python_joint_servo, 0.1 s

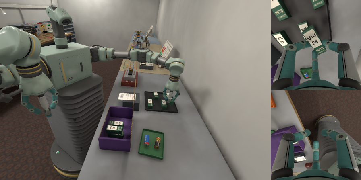R joints 121 62 -86 124 -110 135 32, 341 -291 238, 0 1 -100, -97 26 0, 36, tips 0 -26 146, 22 13 147, -22 13 146. L joints 96 30 -93 53 -123 110 31, 651 297 84, 4 1 -100, 72 70 3, 32, tips 0 27 147, 18 -13 145, -17 -14 145. Torso joints 254. Base. Camera 797 -433 576, -42 74 -53, 84 53 7
right.servo_j([2.111, 1.077, -1.506, 2.168, -1.914, 2.348, 0.567])
right.gripper.move(0.036)
right.move_thumb(0.000, -0.026, 0.146)
right.move_index(0.022, 0.013, 0.147)
right.move_middle(-0.022, 0.013, 0.146)
left.servo_j([1.668, 0.528, -1.630, 0.921, -2.142, 1.924, 0.542])
left.gripper.move(0.032)
left.move_thumb(0.000, 0.027, 0.147)
left.move_index(0.018, -0.013, 0.145)
left.move_middle(-0.017, -0.014, 0.145)
torso.move(0.254)
base.move(0.000, 0.000, 0.000)

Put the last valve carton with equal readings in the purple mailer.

right.servo_j([2.109, 1.078, -1.506, 2.168, -1.915, 2.346, 0.567])
right.move_index(0.023, 0.013, 0.147)
right.move_middle(-0.023, 0.013, 0.147)
left.servo_j([1.654, 0.648, -1.534, 1.281, -2.241, 2.027, 0.853])
left.gripper.move(0.017)
left.move_thumb(0.000, 0.018, 0.144)
left.move_index(0.013, -0.007, 0.142)
left.move_middle(-0.013, -0.007, 0.142)
